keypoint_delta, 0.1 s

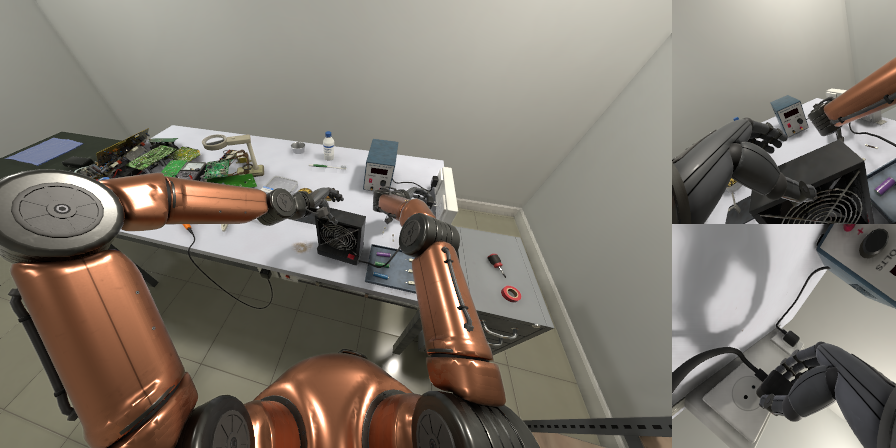R 349 589 639, 94 31 -18, 17 5 98, 30, tips 14 16 104, 18 59 105, 4 58 105, -10 57 102. L 3 461 472, 57 82 10, -20 26 -95, 66, tips 13 0 105, 17 -78 106, 3 -78 106, -11 -79 102. Camera 1410, 0 74 67, 100 0 0

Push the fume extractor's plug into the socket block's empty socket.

R505521502502501514497499484t501532489i499482495m500492498r499496499 L498493498498501496500499505t500501500i500499500m500500500r500499500
